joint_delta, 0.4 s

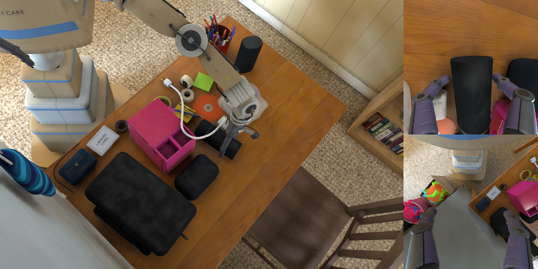R joints 159 -16 -114 79 -48 71 110, 282 37 434, 0 0 -100, 0 100 0, 126, tips 0 -74 146, 0 74 147. L joints 69 62 -106 26 -49 37 -147, 363 678 34, 26 -10 -96, 77 -58 27, 83, tips 0 51 146, 0 -49 147. Torso joints 509. Camera 795 447 1189, -38 11 -92, 5 99 10

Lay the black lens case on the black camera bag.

L499500503501501498499482t500486500i500510500
